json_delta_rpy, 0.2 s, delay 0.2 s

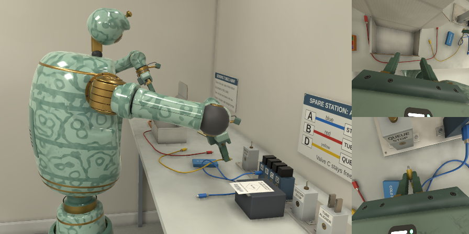R 543 -152 61, 35 -6 -94, -17 -99 0, 12. L 417 360 227, 35 -35 -87, -30 -92 25, 54. Base. Camera -110 -1192 506, 38 90 -23, 93 -38 3

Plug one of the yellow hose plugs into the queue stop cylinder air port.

{"right": {"grip": 0.00}}
